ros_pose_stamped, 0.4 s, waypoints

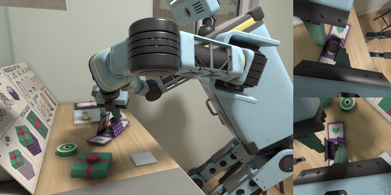R 548 85 77, 4 50 -87, 100 -10 -1, 0. L 485 109 76, -5 -50 -87, -99 11 0, 0. Base. Camera 320 853 337, 6 -97 -23, -100 -7 1
right_pose: {position: {x: 0.5482, y: 0.0853, z: 0.0768}, orientation: {x: -0.717, y: -0.648, z: -0.189, w: 0.175}}
right_gripper: {position: 0.0000}
left_pose: {position: {x: 0.4848, y: 0.1087, z: 0.0762}, orientation: {x: 0.645, y: -0.719, z: 0.174, w: 0.191}}
left_gripper: {position: 0.0000}
base: {forward: 0.0000, left: 0.0000, turn_left: 0.000}

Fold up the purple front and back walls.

right_pose: {position: {x: 0.5393, y: 0.0880, z: 0.0738}, orientation: {x: -0.674, y: -0.686, z: -0.192, w: 0.197}}
left_pose: {position: {x: 0.4930, y: 0.1058, z: 0.0736}, orientation: {x: 0.683, y: -0.678, z: 0.197, w: 0.190}}
left_gripper: {position: 0.0002}
base: {forward: 0.0003, left: 0.0003, turn_left: 0.000}
